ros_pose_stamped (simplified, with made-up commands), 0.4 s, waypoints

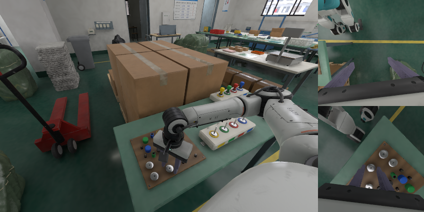R 332 -239 24, 0 0 -100, 92 40 0, 44. L 417 341 281, 0 0 -100, 0 100 0, 128. Base. Camera 142 -50 528, 66 -46 -59, -58 -82 0
right_pose: {position: {x: 0.3316, y: -0.2393, z: 0.0244}, orientation: {x: 0.549, y: 0.836, z: 0.000, w: 0.000}}
right_gripper: {position: 0.0440}
left_pose: {position: {x: 0.4174, y: 0.3415, z: 0.2807}, orientation: {x: 0.000, y: 1.000, z: 0.000, w: 0.000}}
left_gripper: {position: 0.1280}
base: {forward: 0.0000, left: 0.0000, turn_left: 0.000}

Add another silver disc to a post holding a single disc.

right_pose: {position: {x: 0.3316, y: -0.2393, z: 0.0184}, orientation: {x: 0.544, y: 0.839, z: 0.000, w: -0.001}}
left_pose: {position: {x: 0.4173, y: 0.3416, z: 0.2807}, orientation: {x: 0.000, y: 1.000, z: 0.000, w: 0.000}}
